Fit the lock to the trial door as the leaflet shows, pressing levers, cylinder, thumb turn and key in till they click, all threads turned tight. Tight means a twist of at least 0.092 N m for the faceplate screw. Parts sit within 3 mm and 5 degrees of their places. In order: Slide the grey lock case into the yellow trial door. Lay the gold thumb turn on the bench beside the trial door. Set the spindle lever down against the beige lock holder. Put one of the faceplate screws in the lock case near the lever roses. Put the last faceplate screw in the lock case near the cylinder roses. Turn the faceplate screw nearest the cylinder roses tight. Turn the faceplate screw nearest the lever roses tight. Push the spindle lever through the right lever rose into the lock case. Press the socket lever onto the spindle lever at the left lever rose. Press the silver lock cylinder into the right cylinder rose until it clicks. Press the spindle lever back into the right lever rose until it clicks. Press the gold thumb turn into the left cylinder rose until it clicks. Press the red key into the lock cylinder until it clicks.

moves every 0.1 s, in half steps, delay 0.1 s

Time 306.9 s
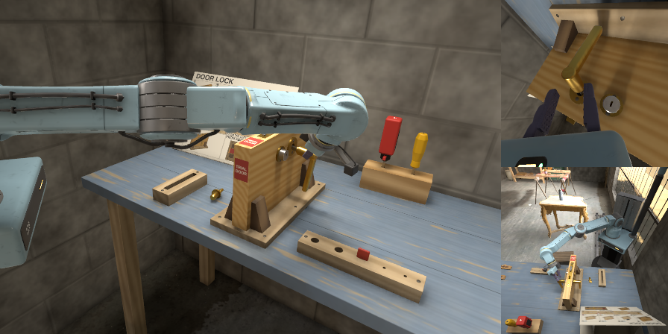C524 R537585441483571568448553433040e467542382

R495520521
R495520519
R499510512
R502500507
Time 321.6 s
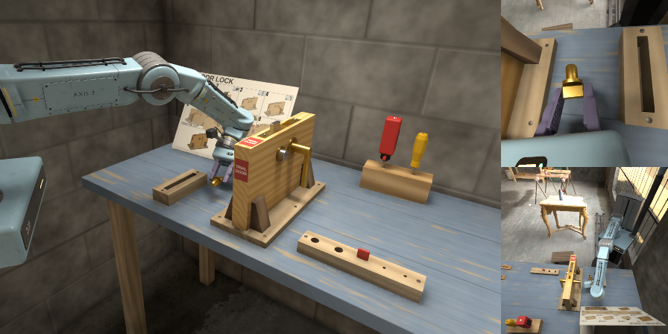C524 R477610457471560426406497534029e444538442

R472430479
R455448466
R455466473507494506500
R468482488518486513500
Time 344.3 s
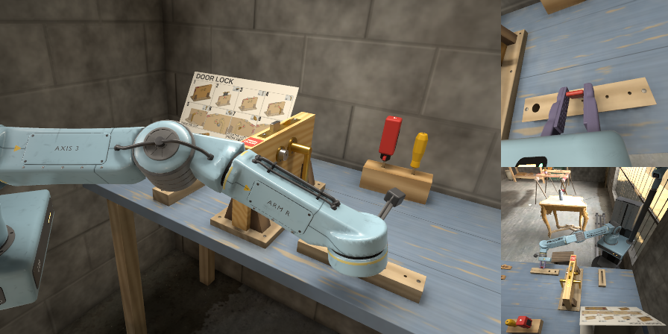C524 R565606388546551573584501446023e467560378

R490494516509500513500
R477488534516500527500
R472484540519498531500
R471484542521498532500
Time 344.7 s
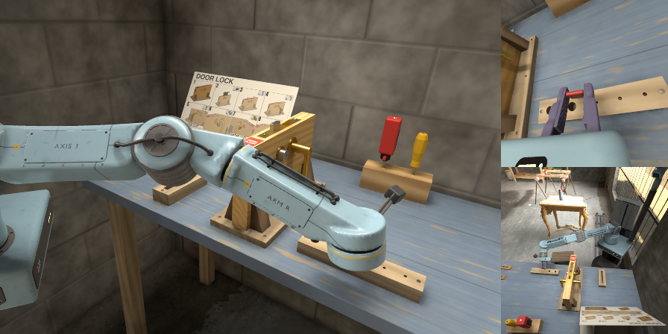C524 R562604392540550577583515446023e467558379

R472486540521500532500
R472484540521500532500
R472486538521500532500
R472484538521500532500
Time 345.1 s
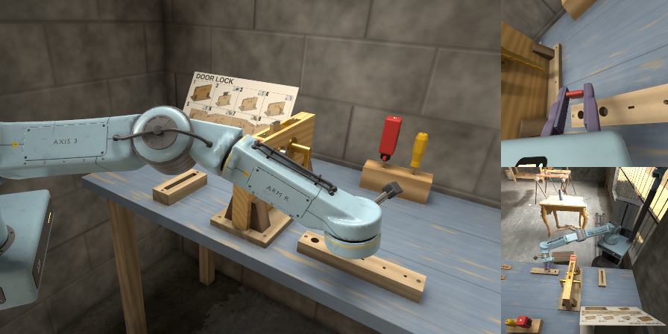C524 R555600402527545585574546452023e466554381

R472484540521498532500
R472484538521498530500
R472484536521500530500
R472482540521500532500e496486516
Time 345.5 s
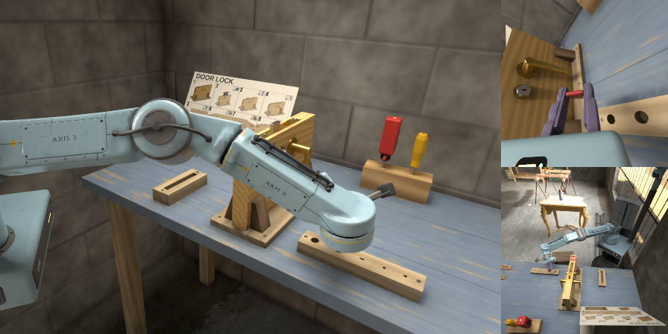C524 R549597411518536592561569461023e465550383

R473484541519498531500
R473484541519498531500
R472482536521500532500
R472482536521500530500
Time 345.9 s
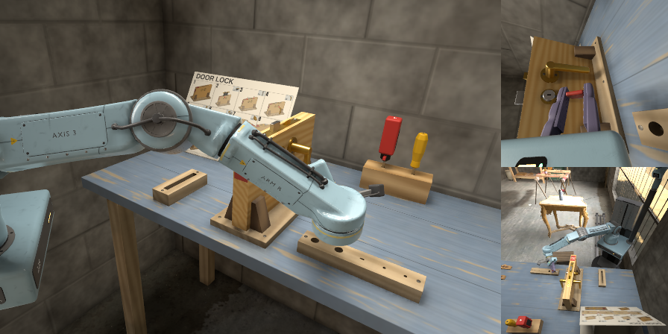C524 R544594418511527596544585471023e465548385

R474484539521500530500
R474482539521500532500
R474484539519500531500
R474482537519500531500
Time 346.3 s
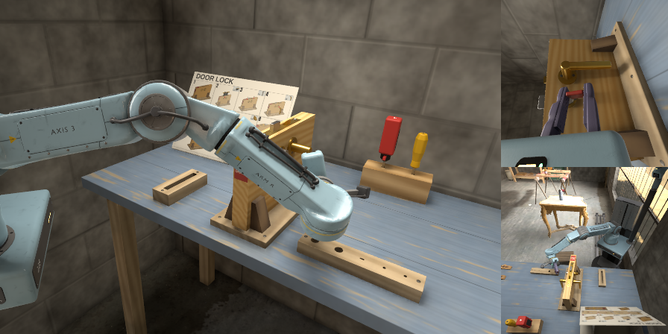C524 R538589428506512599520597487023e463543387

R474482539521498532500
R475484533520498530500
R485490521512500517500
hold
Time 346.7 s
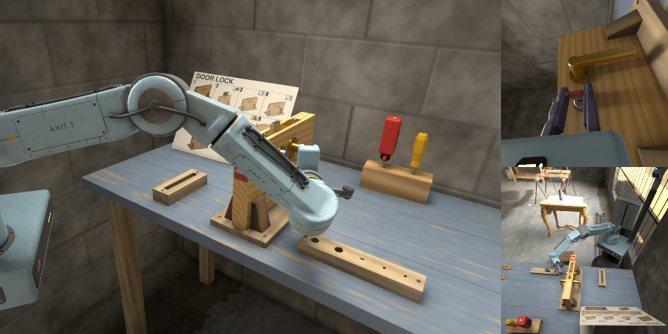C524 R533586434505500600500600500022e463540388

hold
R500500498500500500500
R500500500
R496500499500500502500
R492502500
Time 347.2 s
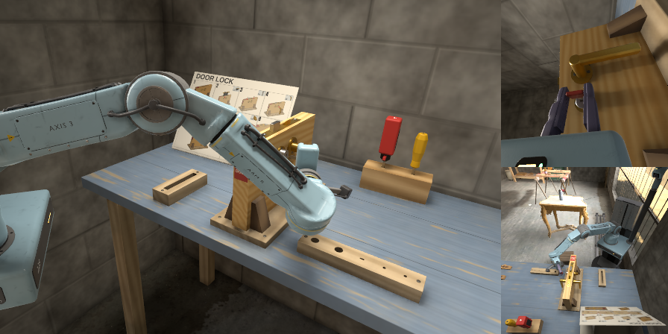C524 R533586434505500600500600500023e462540388

R489500503
R486500507
R485500509
R487500509
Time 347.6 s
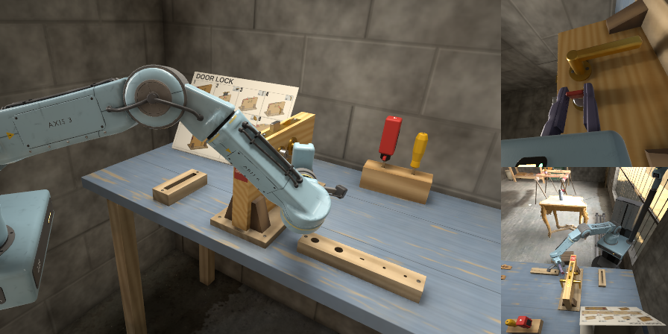C524 R530586435505500600499600500023e462538389

R490500506
hold
hold
hold
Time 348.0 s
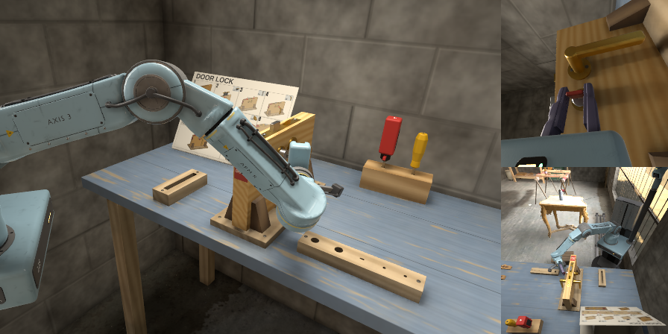C524 R529586436505500600499600500023e461536390

R495500503
R488500505
R485500509
R485500509
R483500510
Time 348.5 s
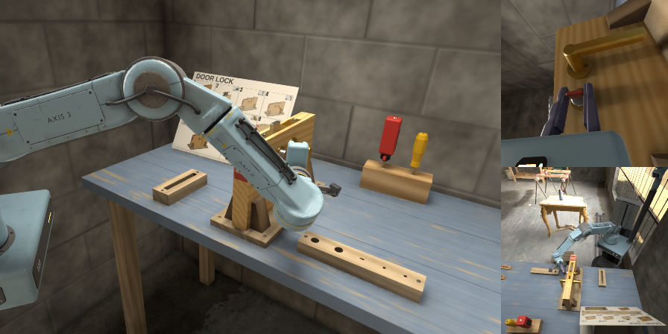C524 R527586437506500600499600500023e460534391

R483500510
R483500510
hold
hold
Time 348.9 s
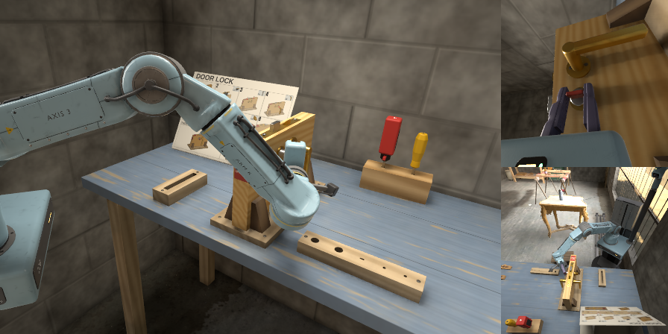C524 R527586437507500600499600500023e460533391

R495500503
R502500499
R505500497
hold
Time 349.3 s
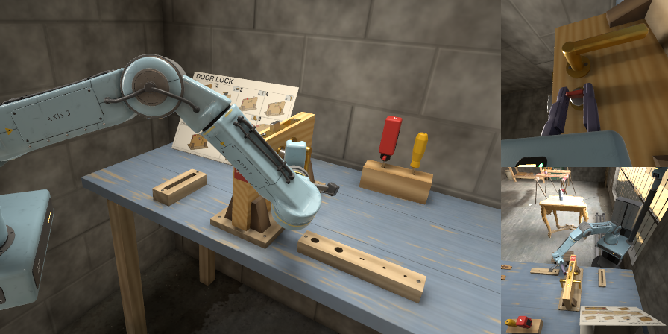C524 R527586438505500600499600500022e460535391

hold
R502500499500500500510
R500500500
R500502500
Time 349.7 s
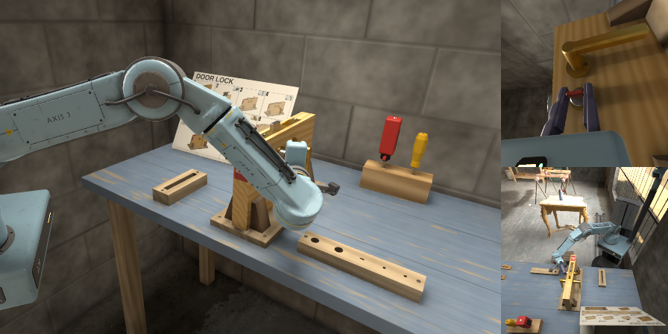C524 R527586438504500600499600500025e461535391

R500502498
R503504480
R506502460
R506500450e504504474
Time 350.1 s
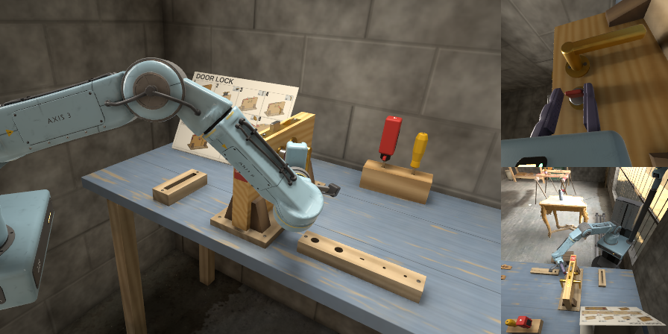C524 R527587435504500600499600500033e461535388

R505500454
R503500472
hold
hold
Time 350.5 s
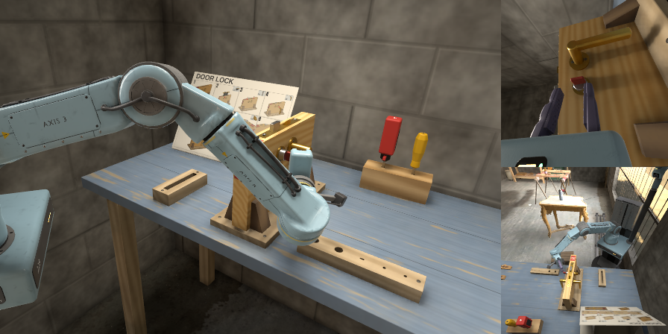C524 R528587427504500600499600500033e462536384

hold
R491488471500500500506
R481474442500500500512
R478468429
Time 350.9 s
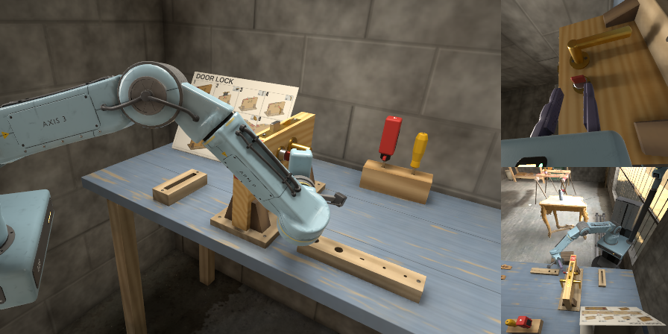C524 R527585423504500600499600500039e460532381

R479470435500500500505
R477470433
R478472437
R487482462
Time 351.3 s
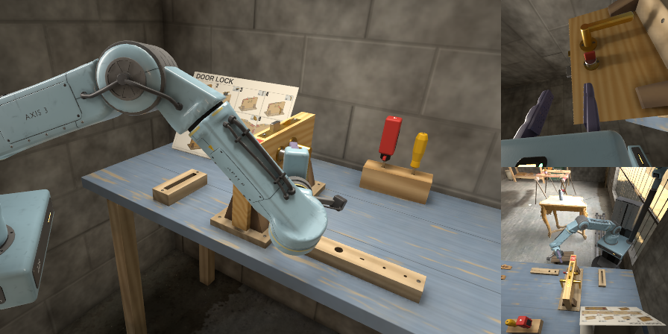C524 R522578408505500600500600500050e457526372

R497494489
R500500500
hold
hold
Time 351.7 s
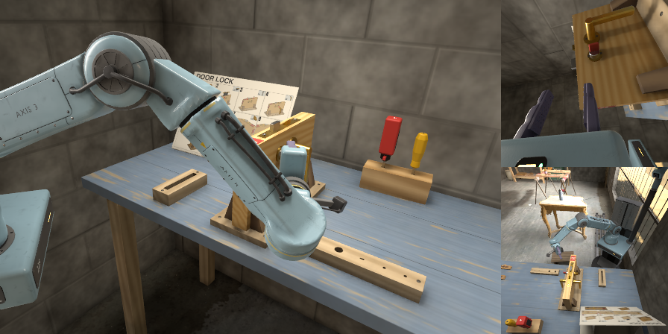C524 R521577405505500600499600500050e457525371

hold
hold
hold
hold
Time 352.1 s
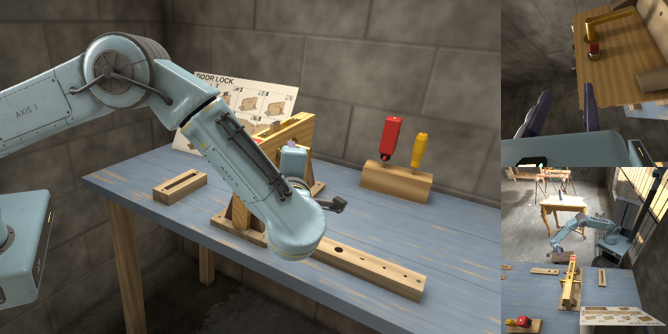C524 R521577405505500600499600500050e457525371

hold
hold
hold
